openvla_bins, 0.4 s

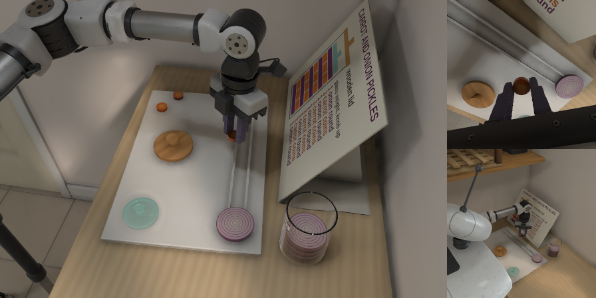R 23 -34 813, -4 69 72, 65 57 -51, 26. Base. Camera 717, -1 -66 -75

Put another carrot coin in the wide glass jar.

165 177 64 124 142 152 43 128 128 128
